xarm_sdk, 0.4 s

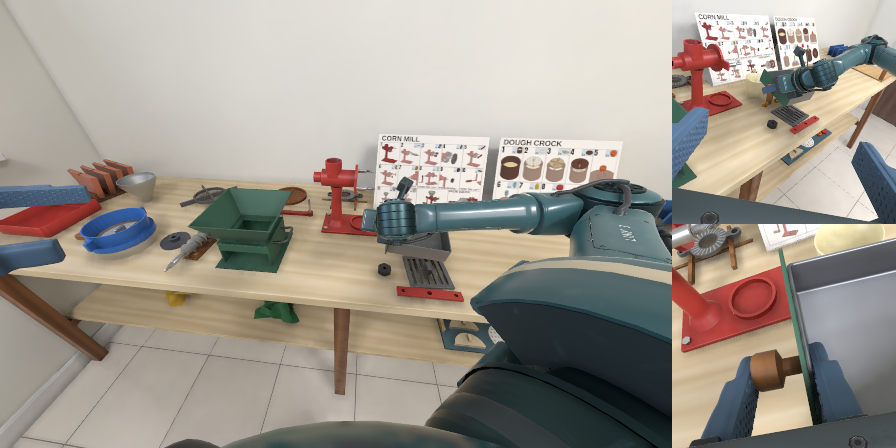R 438 -402 154, 60 -50 -63, -68 -73 -6, 38. L 414 94 374, 1 -98 -20, -100 -1 -1, 110. Base. Head -32 36. Camera 103 -46 506, 68 -43 -59, -53 -85 0
right.set_servo_cartesian([437.6, -401.6, 154.1, -174.3, -50.9, -47.0])
right.set_gripper_position(292)
left.set_servo_cartesian([414.5, 93.6, 373.6, -178.3, -78.5, -91.0])
left.set_gripper_position(850)
base.move(0.0, 0.0, 0.0)
head.move(-32.1, 36.3)

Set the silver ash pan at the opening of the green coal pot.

right.set_servo_cartesian([444.0, -375.8, 146.1, -176.4, -49.5, -39.9])
right.set_gripper_position(0)
left.set_servo_cartesian([414.5, 93.6, 373.7, -178.2, -78.5, -91.1])
base.move(0.0, 0.2, 0.0)
